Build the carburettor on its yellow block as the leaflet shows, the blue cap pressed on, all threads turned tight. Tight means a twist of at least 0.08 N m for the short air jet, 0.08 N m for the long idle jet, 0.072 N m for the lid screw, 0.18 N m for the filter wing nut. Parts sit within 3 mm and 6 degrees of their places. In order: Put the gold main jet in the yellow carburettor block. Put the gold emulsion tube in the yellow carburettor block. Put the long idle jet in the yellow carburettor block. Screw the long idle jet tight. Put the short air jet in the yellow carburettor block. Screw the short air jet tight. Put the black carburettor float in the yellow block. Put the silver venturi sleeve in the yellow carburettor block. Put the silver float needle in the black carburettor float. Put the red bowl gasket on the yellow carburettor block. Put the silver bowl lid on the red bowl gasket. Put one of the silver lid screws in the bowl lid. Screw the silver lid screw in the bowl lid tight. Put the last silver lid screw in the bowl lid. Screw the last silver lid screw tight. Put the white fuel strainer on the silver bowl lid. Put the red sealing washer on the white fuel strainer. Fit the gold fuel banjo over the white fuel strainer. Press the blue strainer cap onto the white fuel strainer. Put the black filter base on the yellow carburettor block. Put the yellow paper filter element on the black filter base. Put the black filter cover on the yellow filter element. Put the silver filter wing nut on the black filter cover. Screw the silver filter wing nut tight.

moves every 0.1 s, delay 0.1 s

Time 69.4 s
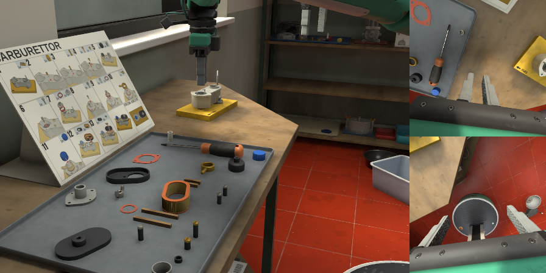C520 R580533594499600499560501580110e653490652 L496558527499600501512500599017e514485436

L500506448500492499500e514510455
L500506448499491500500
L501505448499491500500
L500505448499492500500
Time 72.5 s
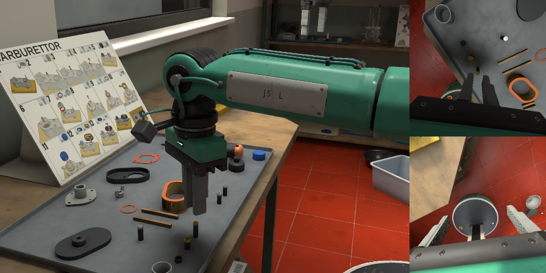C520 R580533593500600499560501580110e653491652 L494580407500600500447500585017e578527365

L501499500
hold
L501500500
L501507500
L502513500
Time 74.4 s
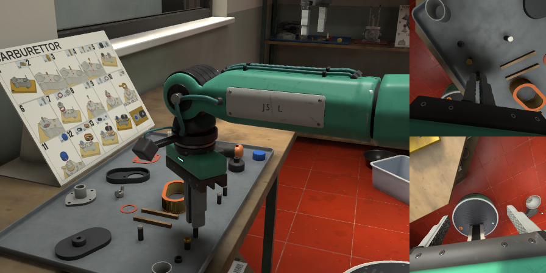C520 R580533593500600499560501580110e653491652 L494586407500600500447500585008e578527365

L502483500
L502478501
L501475503e497501501
L501473514500498500500
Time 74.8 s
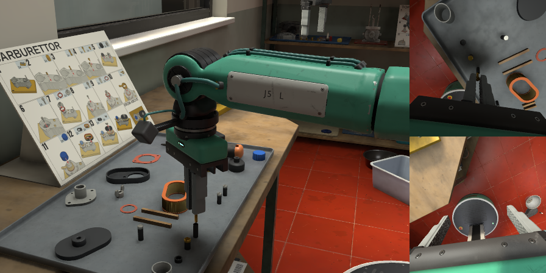C520 R580533593500600499560501580110e653491652 L494578407500600500447500585008e578527365

L502475527500496500500
L503482540500495500500
L504489548500495500500
L504493551500495500500e471487511
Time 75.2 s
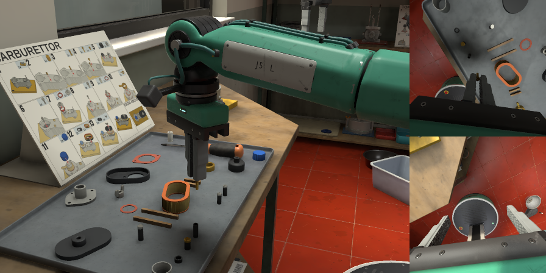C520 R580533594500600500560501580110e653491652 L494569420500600500442500581008e569523367

L504495552500494500500e469486513
L504495552501494500500
L504495551501495500500
L504495552501494500500
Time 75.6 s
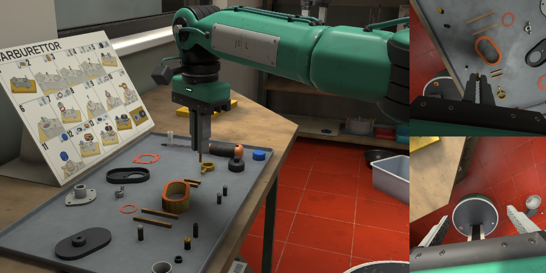C520 R580533593500600500560501580110e653491651 L496567443500600500435500576008e555515374

L504495553500494501500
L504495552500495501500
L504495551501495500500
L503494551501494500500e466471536
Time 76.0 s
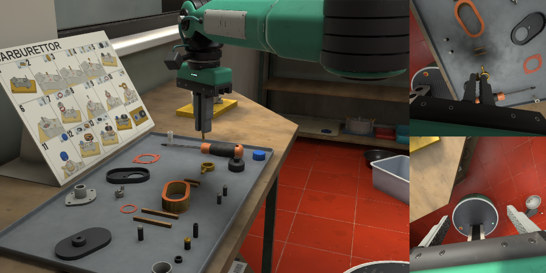C520 R580533594500600500560501580110e653491651 L497566466500600500429500570008e540504386

L504494552501494500500e467472539
L503493552501494501500e469475543
L504495552500495500500
L504495552500495500500
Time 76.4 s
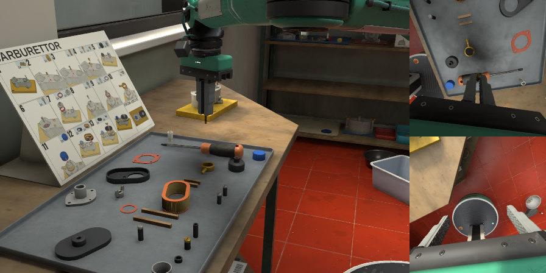C520 R580533594500600500560501580110e653490651 L498564489500600500423500564008e526493404

L504495551501494500500
L504495551501494501500
L504495552501495501500e482487551
L503494552501495501500e485487553
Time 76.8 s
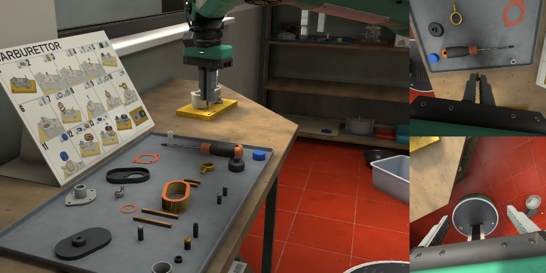C520 R580533593500600500560501580110e653490651 L500562512500600500418500557008e517487425

L504495552500494500500e488490552
L504496551500494500500e491492551
L503496552501495501500
L504496552501495501500
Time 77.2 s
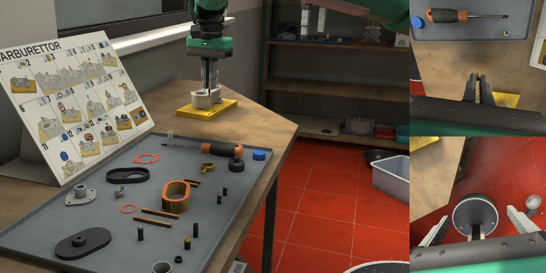C520 R580533594500600499560501580110e653490651 L501561535500600500413500549008e513483448

L504497551501494500500
L503498551501494500500e501501552
L503499551501495501500e504501554
L504499551500495501500e507503553
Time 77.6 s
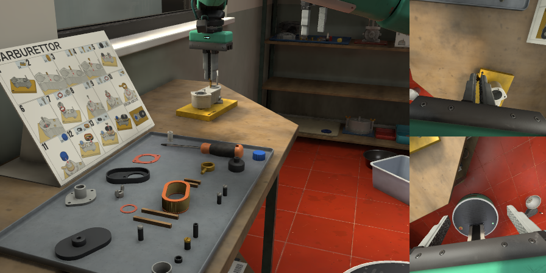C520 R580533594500600500560501580110e653490651 L502560558500600500409500542008e513483471

L504500551500494500500
L503503550501494501500
L503509544501495501500
L502515530
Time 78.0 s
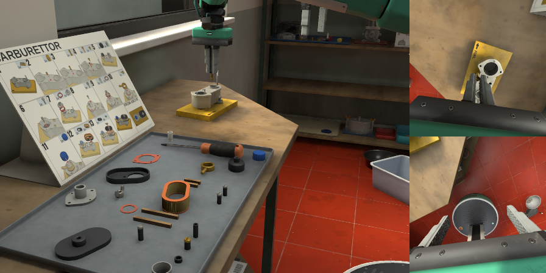C520 R580533594500600499560501580110e653490651 L503561581500600500406500534008e518487493

L501518514501498501500
L500514503
L500507499500500500500
L500503498
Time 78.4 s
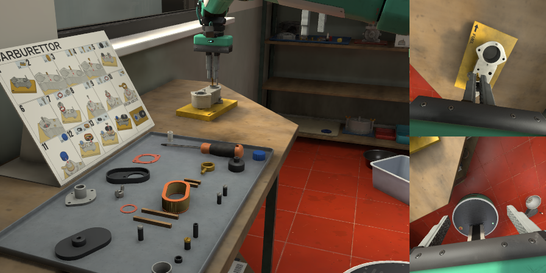C520 R580533594499600499560501580110e653490651 L504568588499600501405499531008e519491497

L500502499
hold
L501500498
Le501500503
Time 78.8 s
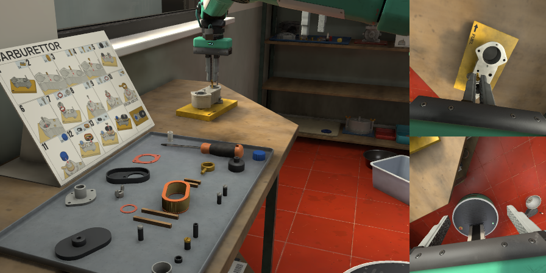C520 R580533594499600499560501580110e653490651 L504569588500600500405499531008e519492497

hold
hold
hold
hold
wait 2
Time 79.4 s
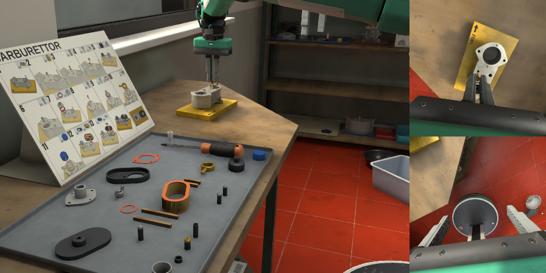C520 R580533594499600499560501580110e653490651 L504569587499600500405499531008e519491497

L500500498
hold
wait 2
L501500499
L500502498
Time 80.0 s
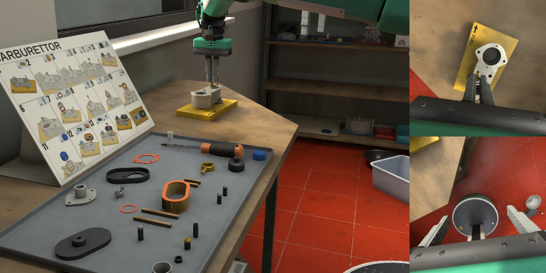C520 R580533594499600499560501580110e653490651 L504570587499600500405499531008e519491497

L500503498
L500503499
L501504499
L501504499
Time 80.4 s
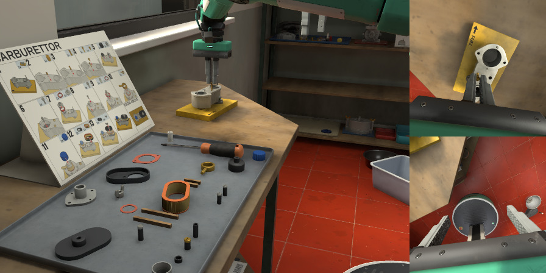C520 R580533594499600499560501580110e653490651 L503571587500600500405499531008e518492497

L501505499
L501507499
L500500499
L500499499
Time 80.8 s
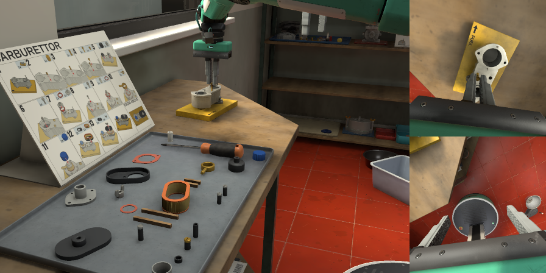C520 R580533594499600499560501580110e653490651 L503572587499600500405499531008e518493497

hold
hold
hold
hold
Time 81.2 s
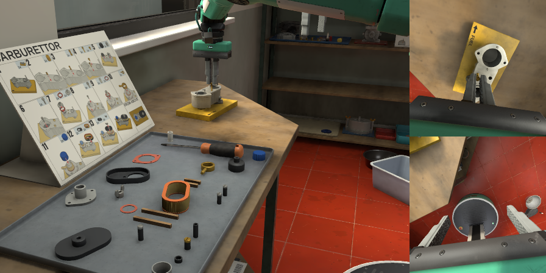C520 R580533594499600499560501580110e653490651 L503571587499600500405499531008e518493497

L501498499
L501496499
hold
hold
hold
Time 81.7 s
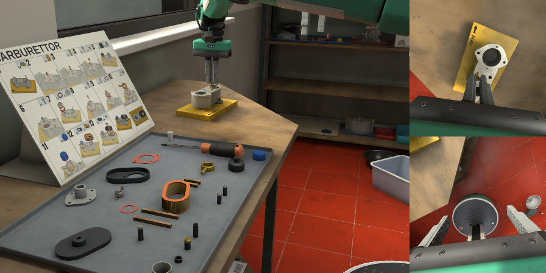C520 R580533594499600499560501580110e653490652 L503571587499600500405499531008e518492497

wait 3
L501501500
L501504500
L501505499
L501504499
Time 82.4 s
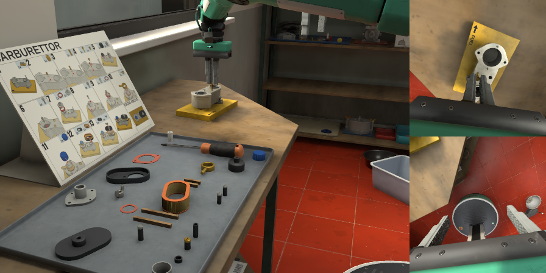C520 R580533594499600499560501580110e653490651 L503572587499600500405499531008e518493497

L500504499
L500505499
L501505499
L501504499
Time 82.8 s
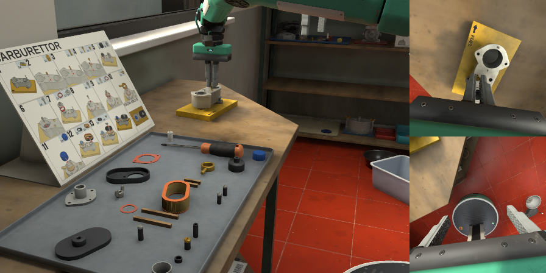C520 R580533594499600499560501580110e653490651 L503574587499600500405499531008e518495497

L501504499
L501504499
hold
hold
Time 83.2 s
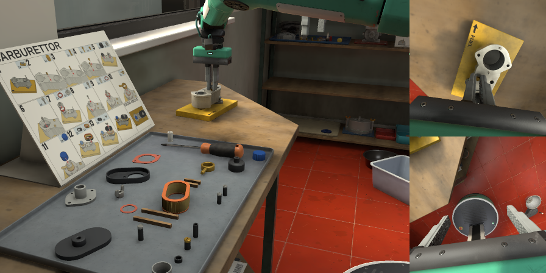C520 R580533594499600499560501580110e653490651 L503576587499600500405499531008e518496498

L501501499500522500500
L501501499500545500500e500506504
L500501499500553499500
L501501499499553500500
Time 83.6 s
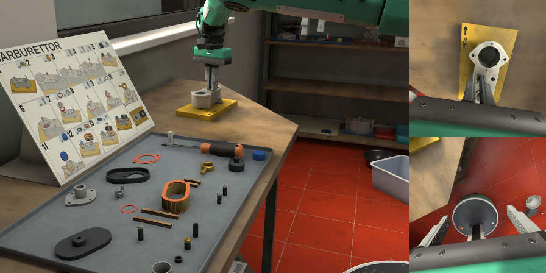C520 R580533594499600499560501580110e653490651 L503576587499600500427499568008e518497497

L501501499500554500500e500507503
L501501499500554499500
L501501499500554500500
L501501499500554500500e500507503
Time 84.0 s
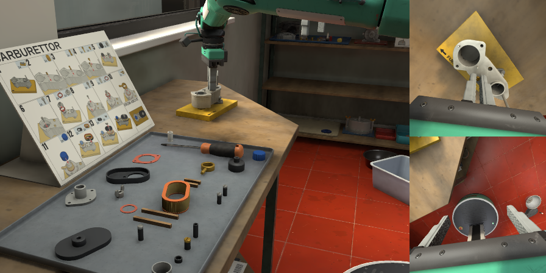C520 R580533594499600499560501580110e653491651 L503576587500600500499500600008e517499497

L501501499499554500500
L501501499499553500500
L501501499500554499500e500507502
L501501499500554499500
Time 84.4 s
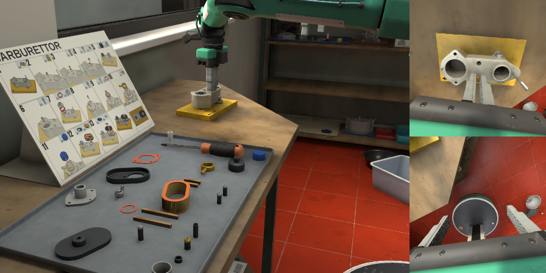C520 R580533594499600499560501580110e653490651 L503576587499600500572500570008e517501496

L501501499500553500500
L501501499500554500500e500508502
L501501499500554500500
L501501499500553500500e501503503
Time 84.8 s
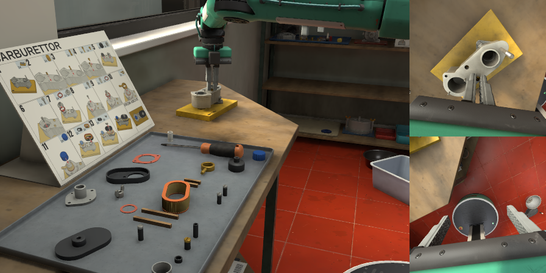C520 R580533594499600499560501580110e653490652 L503576587499600500600501496008e517503496

L501501499500554500500
L501501499500554500500
L501501499500553500500e500507503
L501501499500553500500
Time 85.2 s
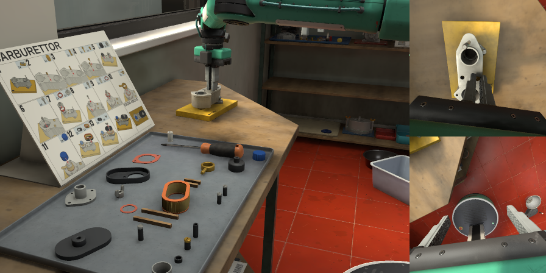C520 R580533594499600499560501580110e653490651 L503576587499600501566501424008e517504495

Re500500500 L501501499500554500500e501504503
L501501499499553500500
L501501499499553500500
L501501499500550499500e501504502
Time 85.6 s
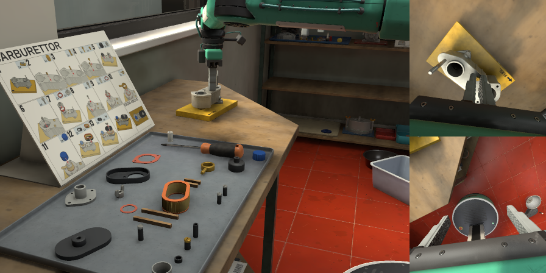C520 R580533594499600499560501580110e653490651 L504576587499600500490500400008e517506495

L501501499500535499500
L501501499500518500510
L501501499500507500506
hold
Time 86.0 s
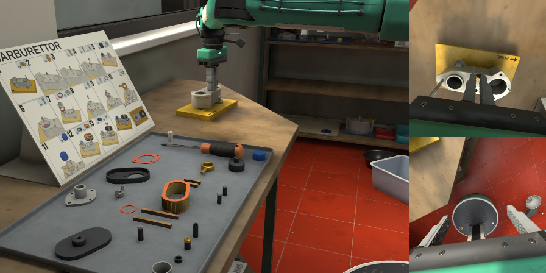C520 R580533594499600499560501580110e653490651 L504577587500600500448500414016e517506495

hold
L501499499500496500500
L501499499500477500500
L500499499500457500500e501500503
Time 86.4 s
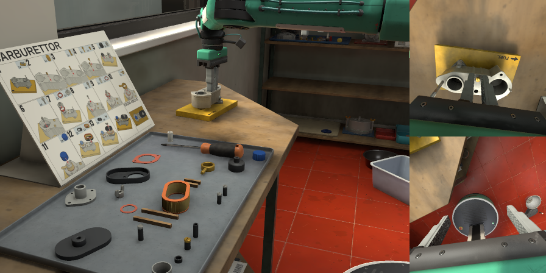C520 R580533594499600499560501580110e653490651 L504577587500600500454500411014e517506495

Re498503500 L500499499500448501500
Re498506500 L500499499500446501500e501497503
L501499499500446500500
L500499499500446500500e502497503
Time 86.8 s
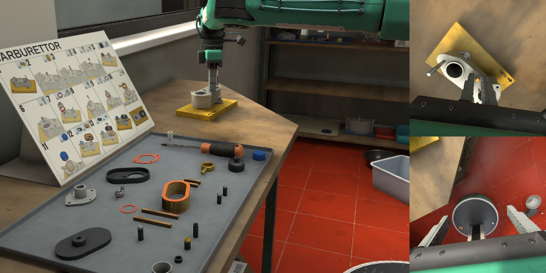C520 R580533594499600499560501580110e653491652 L503577587500600500530500405014e517505496

Re500500500 L501500499500447501500
L500498499500447501500
L500499499500446500500
L501501498500446500500
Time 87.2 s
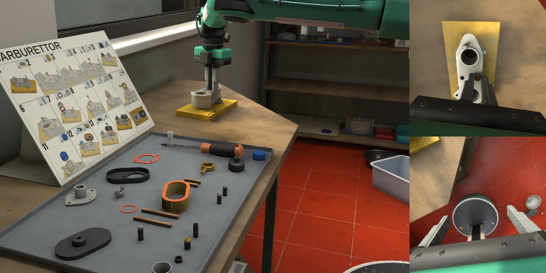C520 R580533594499600499560501580110e653490651 L503576587499600500590501457014e517503496

L501499499500446500500
L500498499500447500500e502497503
L500499499500447501500
L501499499500447501500
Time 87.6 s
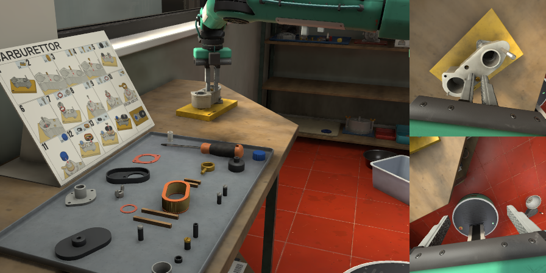C520 R580533594499600499560501580110e653490651 L503577587500600500596500527014e517502496

L501499499501446500500e501497503
L500499499501446500500
L501499499500446500500
L501499500500447500500e502500506
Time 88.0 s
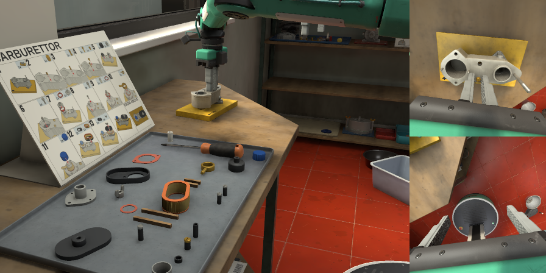C520 R580533594499600499560501580110e653490651 L503577587500600500546500589014e517500496

L501498500500447501500
L501499499500446501500e502497503
L501500499501446500500
L501499499501446500500e502495503
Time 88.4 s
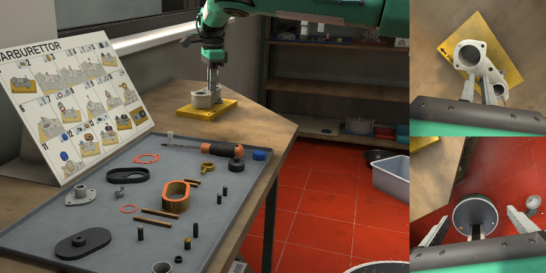C520 R580533594499600499560501580110e653490651 L503577587499600500457500590014e518499497

L500499498500446500500
L500498499500450500500
L501499499500465500500e502499506
L501499499500483501500
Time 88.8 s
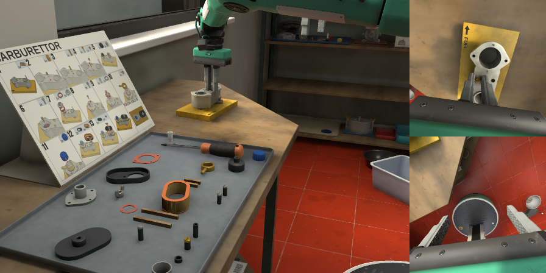C520 R580533594499600499560501580110e653490652 L503577587500600500406500535014e518496498

L501499499500494500500
hold
L500499499500500500500
L500499499500500501486
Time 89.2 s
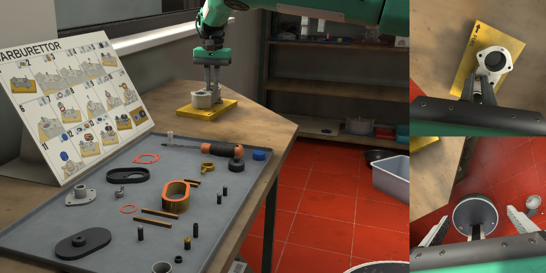C520 R580533594499600499560501580110e653490651 L504577587500600500404500526014e518496498

hold
hold
hold
hold
hold
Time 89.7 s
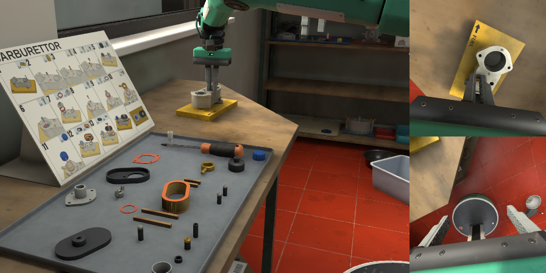C520 R580533594499600499560501580110e653490651 L503577587499600500404500526008e518496498

L501499499500523500500
L501499499500546499500e500506501
L501499499500553499500
L501499499500553500500
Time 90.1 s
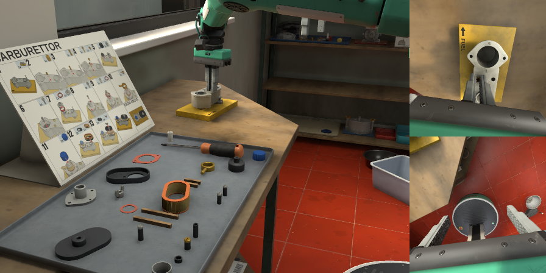C520 R580533594499600499560501580110e653490651 L503577587500600500431500573008e518497498

L501499499500553500500e500507501
L501499499500554499500
L501499499500554499500
L501499499500553500500e500505501
